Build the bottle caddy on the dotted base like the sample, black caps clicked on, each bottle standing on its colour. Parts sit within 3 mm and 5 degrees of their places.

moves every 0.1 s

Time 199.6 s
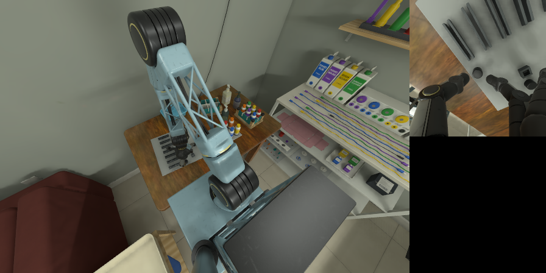C555 R465721356500600501515499599036t500470675i530624657m500529678r470624657e470536358

hold
hold
R501508500
R501516500
R501518500499499500500
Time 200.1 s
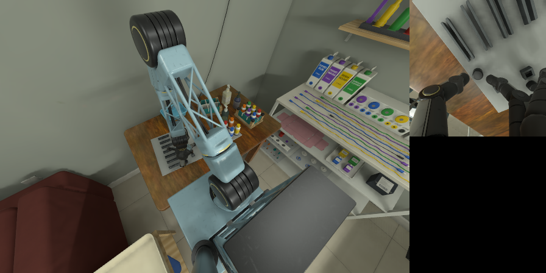C555 R466724356500600500515500599036t500470675i530624657m500529678r470624657e469540361

R500514500
hold
hold
R500501500
hold
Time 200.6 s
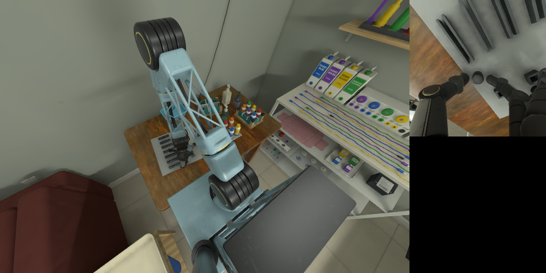C555 R466728356500600500514500599036t500470675i530624657m500529678r470624657e468543364

Rt500499501
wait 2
R500500500m500498501
R500499500t500504499i500498501m500497500r500499501
Rt500506498i500493506m500493498r500494505
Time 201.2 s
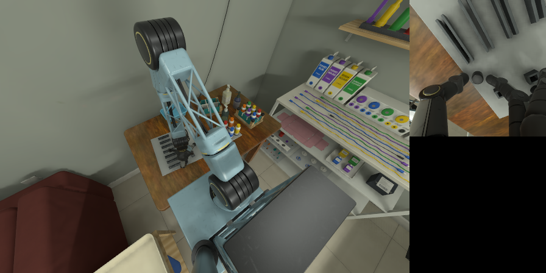C555 R466728357500600500514500599035t500469676i530624658m500528678r470624657e468543364

Rt500507498i500493506m500493498r500493506
Rt500505499i500492506m500495499r500492506
Rt500504500i500492506m500497500r500492506
Ri500492506m500497500r500492506
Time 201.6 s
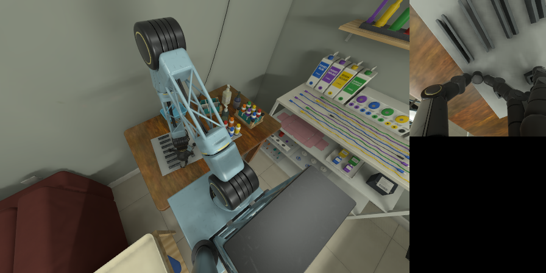C555 R466728356500600500514500599024t500475675i530614665m500522677r470615665e469543364

Ri500492505m500496499r500492505
Rt500504499i500492505m500495499r500493505
Rr500494503
Ri500494503r500495503
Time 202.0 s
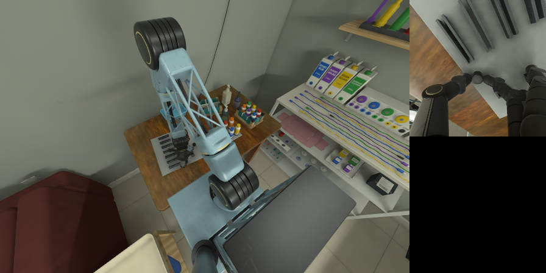C555 R466728356500600500514500599023t500475675i530605672m500522677r470605671e469543364

Rm500495499
Ri500496502r500496502
R501495501r500497501
R501487502
R503477510500498500500
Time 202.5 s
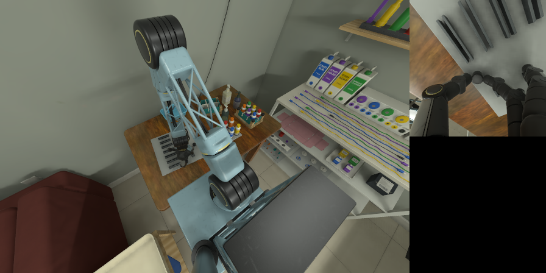C555 R466725357500600500514500599023t500475675i530600674m500522677r470600673e470541362

R505470523500495500500
R508468536500492500500
R511469543500490500500
R514471547500489500500
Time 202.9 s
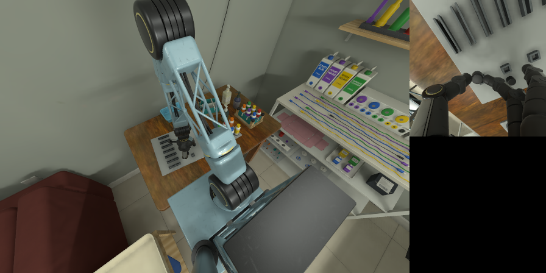C555 R469713369499600500504500600023t500475675i530600674m500522677r470600673e478530355

R516472549500489500500
R517474549501488499500
R517476549501488499500
R519478549500488500500
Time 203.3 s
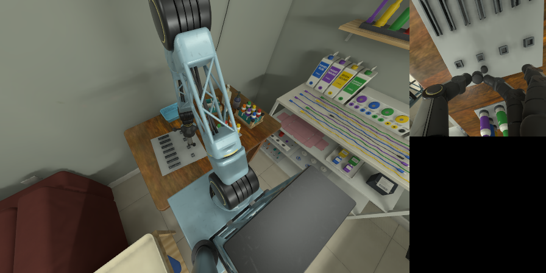C555 R475703389500600500487500599023t500475675i530600674m500522677r470600673e488524353

R521478550500488500500
R522479550500488500500
R521480548501488500500
R523482549501488500500
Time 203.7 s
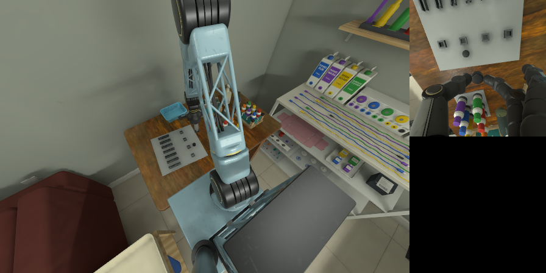C555 R484694409500600500471500596023t500475675i530600674m500522677r470600673e499523356

R525483549501487500500
R526484549500487500500
R527485548500488500500
R528485548501488500500
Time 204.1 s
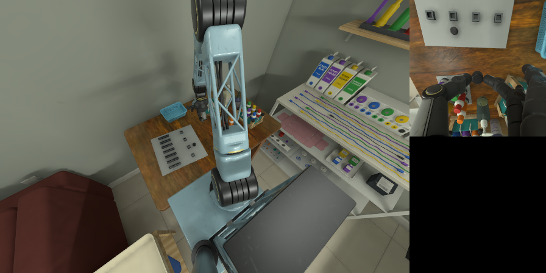C555 R494687428499600500454500589023t500475675i530600674m500522677r470600673e509524362

R528486548501487500500
R530489547501487500500
R531491548500487500500
R533493547500487500500
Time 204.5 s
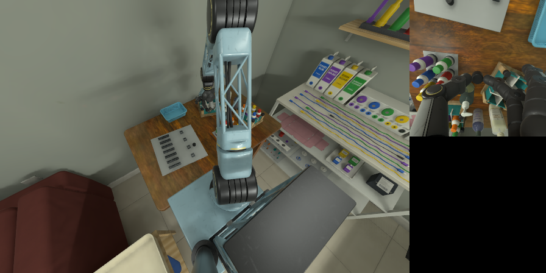C555 R506682447499600500439499579023t500475675i530600674m500522677r470600673e518529369

R533494547501487500500
R534498545501487500500
R535501545501487500500
R535507544501488500500
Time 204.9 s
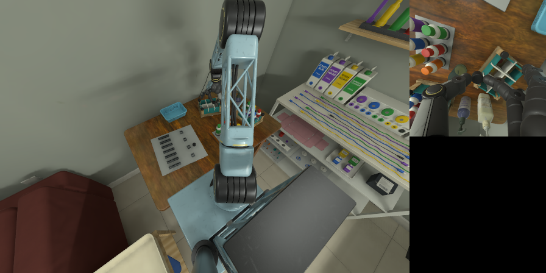C555 R519681466499600500425499566023t500475675i530600674m500522677r470601673e528537378

R536513542501488500500
R533520536501489500500
R528526529501491500500
R519530520501494500500
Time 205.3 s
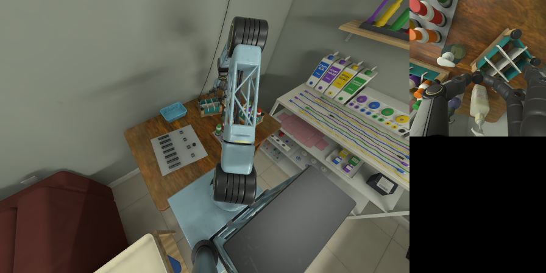C555 R532688481499600500416499554023t500475675i530600674m500522677r470601673e536550388

R512529511501496500500
R505524505
R502517502
R500510500
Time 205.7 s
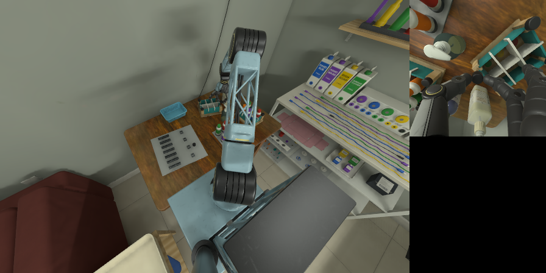C555 R536698484499600501414499551023t500475675i530600674m500522677r470601673e539558393

hold
hold
R500499500m500494498r500499500
hold
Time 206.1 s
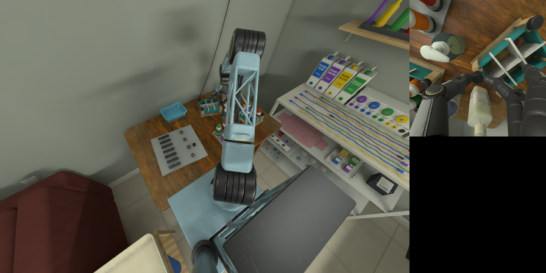C555 R536699484499600501414498551023t500475675i530600674m500522677r470600673e539558393

hold
R500508501
R500515502
R500519502
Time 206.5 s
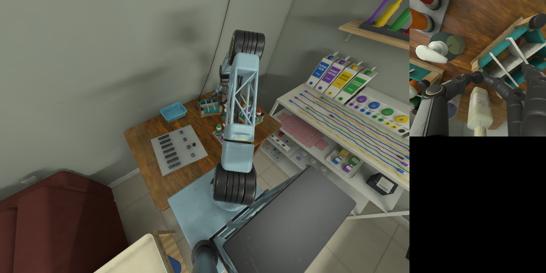C555 R536702485499600501414498551023t500475675i530600674m500521677r470599673e539560395

R500514501
R500508499
hold
hold
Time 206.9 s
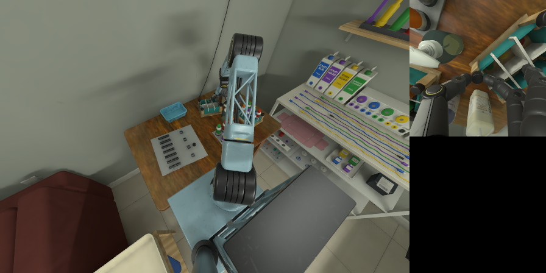C555 R536706485499600501414498551023t500475675i530600674m500521677r470599673e539562396

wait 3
R500502500
R500504500
R500506500
R500505500
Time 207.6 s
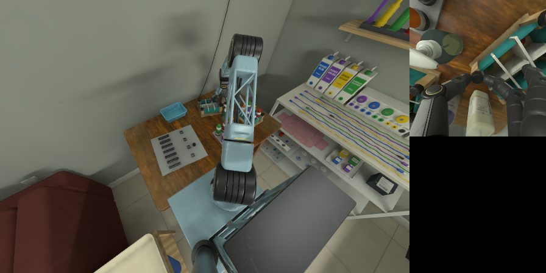C555 R536708485499600501414498551023t500475675i530600674m500521677r470599673e539563396

R500505500
hold
R500502500
hold
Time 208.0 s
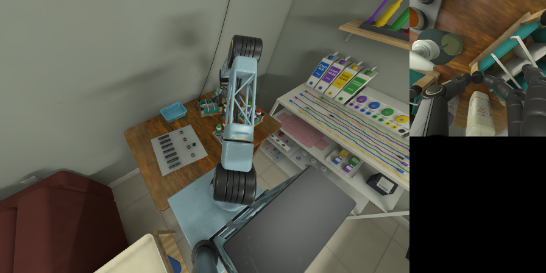C555 R536709485499600501414498551023t500475675i530600674m500521677r470599673e539564397

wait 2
Rt500507498i500502499m500489496r500503499
Rt500518494i500505497m500473488r500505498
R500502500t500531486i500504498m500457475r500503499
R500503500t500535482i500499501m500451468r500498501
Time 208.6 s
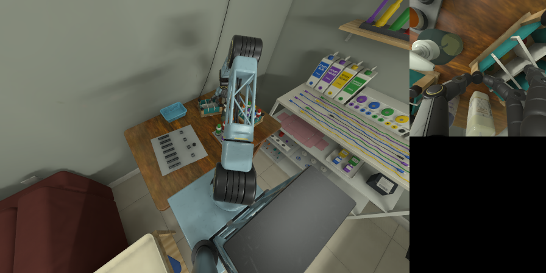C555 R536709485499600501414498551020t500477675i530603672m500520676r470604672e539564397

R500505500t500535482i500495503m500450468r500494503
R500506500i500494503r500494503
R500507500r500495503
R500508500i500497501r500496502
